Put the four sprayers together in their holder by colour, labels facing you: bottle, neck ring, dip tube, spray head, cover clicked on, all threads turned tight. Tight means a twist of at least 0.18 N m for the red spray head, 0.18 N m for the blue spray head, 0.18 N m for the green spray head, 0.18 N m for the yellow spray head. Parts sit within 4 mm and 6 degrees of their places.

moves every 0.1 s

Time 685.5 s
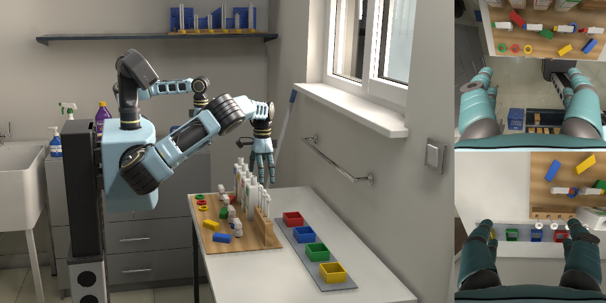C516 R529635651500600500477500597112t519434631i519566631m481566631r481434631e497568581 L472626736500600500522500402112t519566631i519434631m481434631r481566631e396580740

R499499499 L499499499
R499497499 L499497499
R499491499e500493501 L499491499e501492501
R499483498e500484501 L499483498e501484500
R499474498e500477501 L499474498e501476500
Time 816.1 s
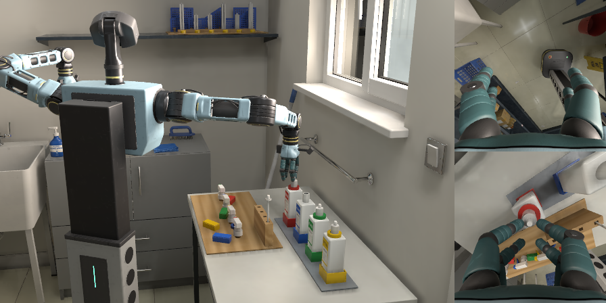C516 R559656704500600500468500405018t519483631i519517631m481517631r481483631e527578639 L327599770500600500595500470112t519566631i519434631m481434631r481566631e285553707

R491471499500505500500
R481475499499510500500t500494500i500506500m500506500r500494500
R466490500499518500500t500490500i500510500m500510500r500490500
R452508501498525499500
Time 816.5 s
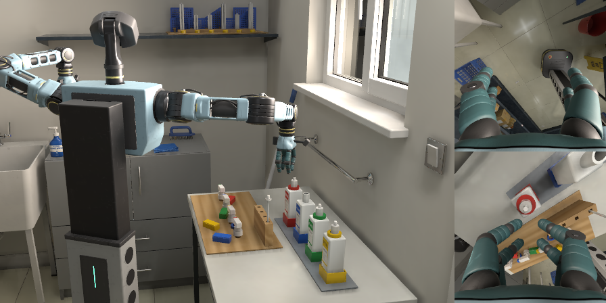C516 R554648705500600499459499409027t519478631i519521631m481521631r481479631e526576635 L327599770500600500595500470112t519566631i519434631m481434631r481566631e285553707

R441526501498531499500
R435537501498535499500m500503500r500497500
R432543501498537499500
R431545501498537499500
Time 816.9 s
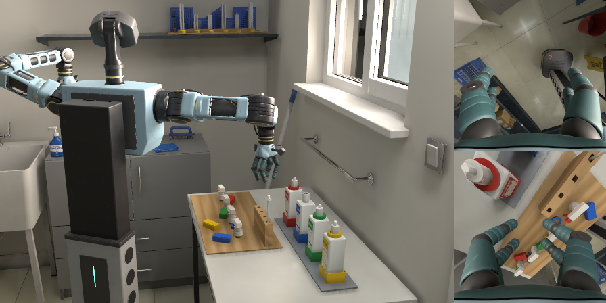C516 R534658705502600496427499431038t519473631i519527631m481527631r481474631e526577636 L327599770500600500595500470112t519566631i519434631m481434631r481566631e285553707

R431545501498537499500
R433543501498536499500
R441538500499532499500
R452531500499527498500
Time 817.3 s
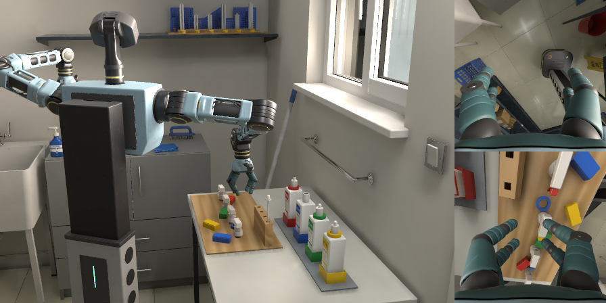C516 R511673707502600493406499466038t519473631i519527631m481527631r481473631e528583644 L327599770500600500595500470112t519566631i519434631m481434631r481566631e285553707

R468521499500518499500
R482511499500510500500
R493504499500504500500
R497501499500502500500
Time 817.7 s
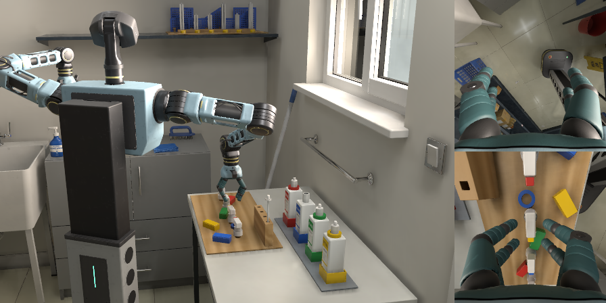C516 R503679707502600493402500482038t519473631i519527631m481527631r481473631e528587649 L327599770500600500595500470112t519566631i519434631m481434631r481566631e285553707

hold
hold
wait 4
R501500498
hold
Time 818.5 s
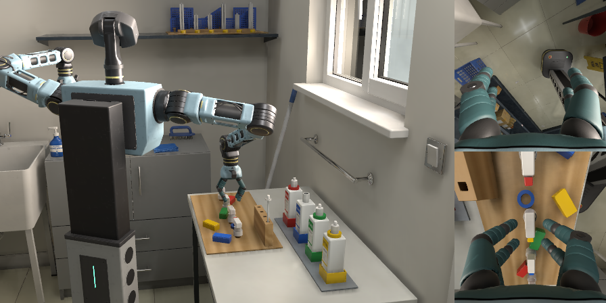C516 R503679707502600493401500483038t519473631i519527631m481527631r481473631e528587649 L327599770500600500595500470112t519566631i519434631m481434631r481566631e285553707

hold
hold
R500508499499499500500
R501516499
R501525498499498500500
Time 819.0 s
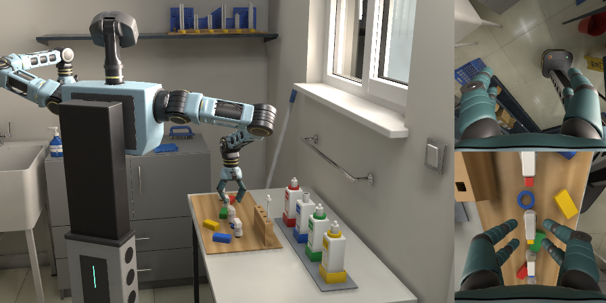C516 R503681706501600492402500482038t519473631i519527631m481527631r481473631e528588650 L327599770500600500595500470112t519566631i519434631m481434631r481566631e285553707

R501528497499499500500e499510513
R501526497
R500520497
R500511497
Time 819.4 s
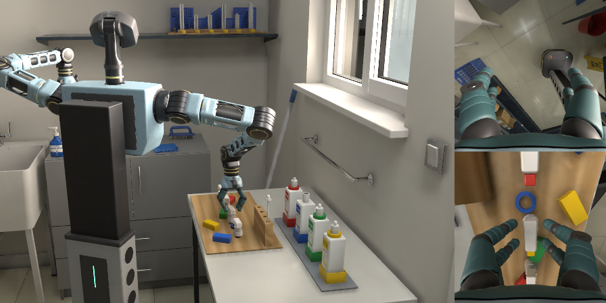C516 R503690706501600491402500482038t519473631i519527631m481527631r481473631e528591654 L327599770500600500595500470112t519566631i519434631m481434631r481566631e285553707

R500505498
hold
Rt500505500i500495500m500495500r500505500
hold
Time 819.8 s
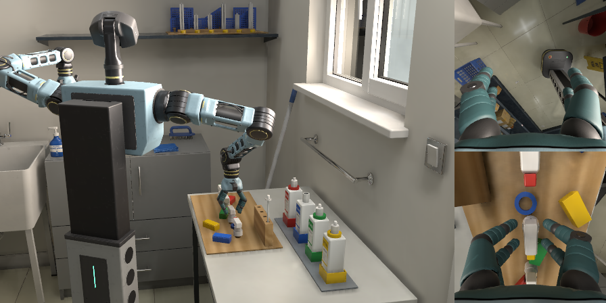C516 R503691705502600491402500482037t519474631i519527631m481526631r481474631e528592654 L327599770500600500595500470112t519566631i519434631m481434631r481566631e285553707

Rt500505500m500495500r500505500
Rt500505500i500495500m500495500r500505500
R500500499t500505500i500495500m500495500r500505500
Rt500505500m500495500r500505500
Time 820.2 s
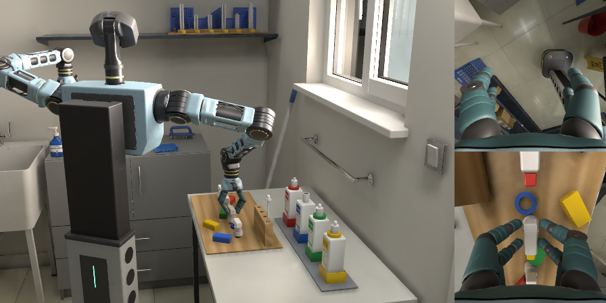C516 R503691706502600491402500482024t519481631i519521631m481520631r481480631e528592654 L327599770500600500595500470112t519566631i519434631m481434631r481566631e285553707

Rt500505500i500495500m500495500r500505500
Rt500505500i500495500m500495500r500505500
Rt500506498i500492497m500491497r500508497
Rt500517492i500474488m500474487r500525488
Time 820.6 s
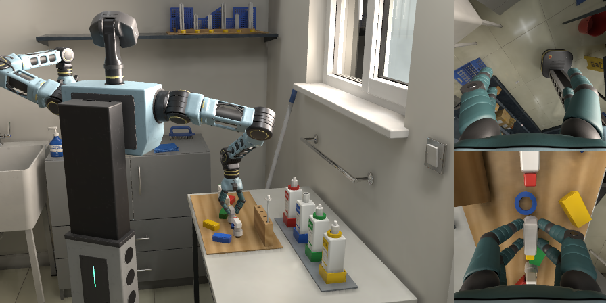C516 R503691705502600491402500482018t519484632i519519632m481518632r481483631e528592654 L327599770500600500595500470112t519566631i519434631m481434631r481566631e285553707

Rt500526485i500461475m500461474r500538475
Rt500528483i500458471m500458470r500541471
hold
Ri500458471
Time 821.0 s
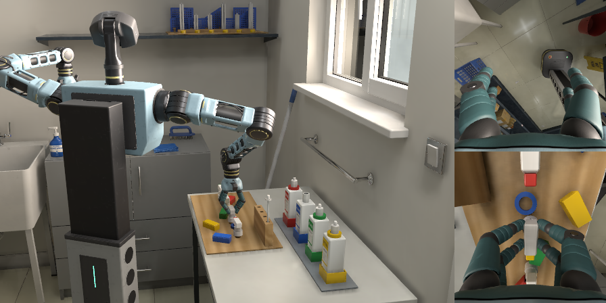C516 R503691705502600491402500482015t519486630i519517631m481516631r481485630e528592654 L327599770500600500595500470112t519566631i519434631m481434631r481566631e285553707

hold
hold
R500489499
R500475499
R503455497500498500500
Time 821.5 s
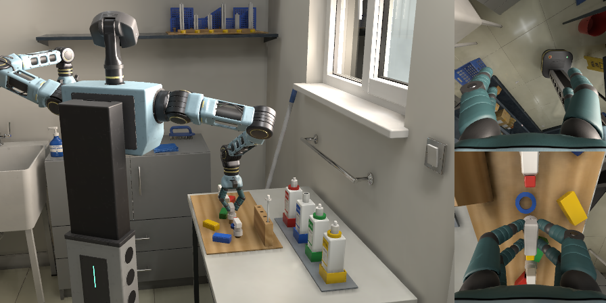C516 R503687705502600491402500482015t519486630i519517631m481516631r481485630e528590653 L327599770500600500595500470112t519566631i519434631m481434631r481566631e285553707

R508441493500496500500
R518434485500491501500
R528434478500485501500
R539441469500480502500
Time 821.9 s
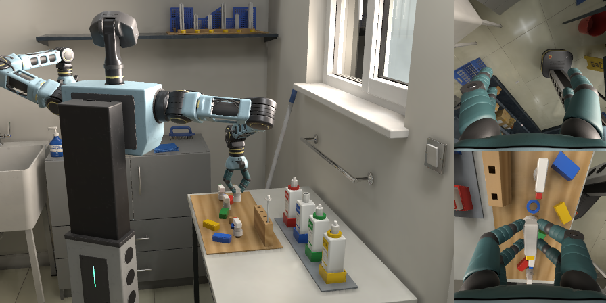C516 R510665701502600492405499470015t519486630i519517631m481516631r481485630e527580640 L327599770500600500595500470112t519566631i519434631m481434631r481566631e285553707

R546448462500476502500
R551456457500473503500e473472442
R553462453500470503500e469477446
R554467450501469503500e467481452
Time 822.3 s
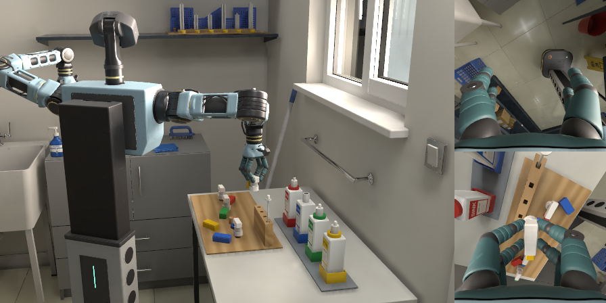C516 R526650686501600493419497442015t519486630i519517631m481516631r481485630e518570621 L327599770500600500595500470112t519566631i519434631m481434631r481566631e285553707

R553470447501468502500e467482460
R552471446501468502500t500526485i500458470e469486466
R550472444500468501500e472489473
R549474442500468501500e475494477
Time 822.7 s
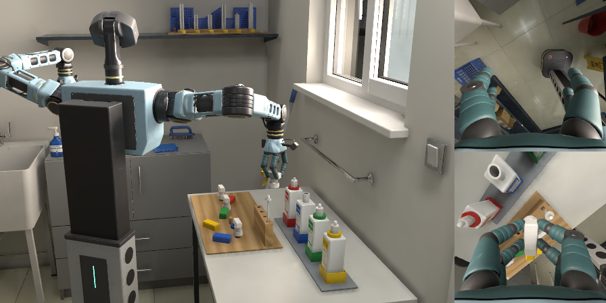C516 R544641668501600495446496416015t519486630i519517631m481516631r481485630e507565608 L327599770500600500595500470112t519566631i519434631m481434631r481566631e285553707

R548477440500467501500e479497482
R547481438501467502500e483499486
R546485436501466502500e487502489
R544491434501466501500e493506493
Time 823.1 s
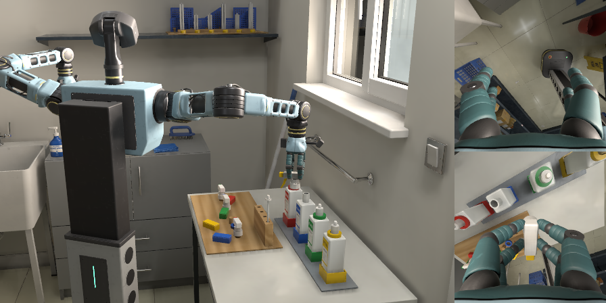C516 R560634647500600497481497402015t519486630i519517631m481516631r481485630e501564603 L327599770500600500595500470112t519566631i519434631m481434631r481566631e285553707

R542497433501466500500
R540504432500466500500
R538508431500466500500
R536511431500467500500
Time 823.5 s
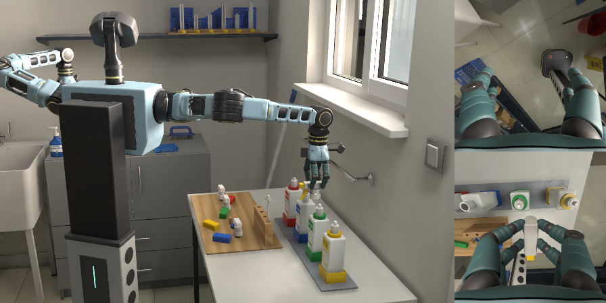C516 R573635623500600498520498402015t519486630i519517631m481516631r481485630e500567602 L327599770500600500595500470112t519566631i519434631m481434631r481566631e285553707

R533512433500468500500
R527511442500473499500
R520509454500478499500
R514506468499485499500
